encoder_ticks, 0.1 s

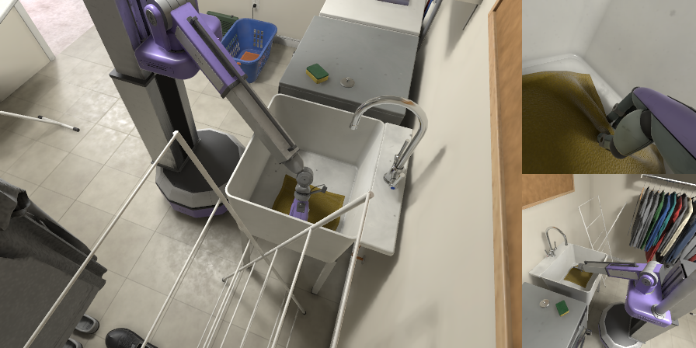R joints 20 57 318 -46 -44 90, 717 -337 18, 3 1 -100, 18 -98 0, 4, tips 15 35 123, 21 57 122, 4 52 124, -12 49 119, -28 71 108. Torso joints 707. Camera 754 -923 1261, -20 51 -84, 93 36 0
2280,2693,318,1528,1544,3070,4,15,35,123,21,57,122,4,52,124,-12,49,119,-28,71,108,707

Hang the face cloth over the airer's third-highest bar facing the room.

2280,2692,319,1527,1545,3072,0,15,37,122,21,59,123,4,50,123,-12,48,119,-28,65,108,707
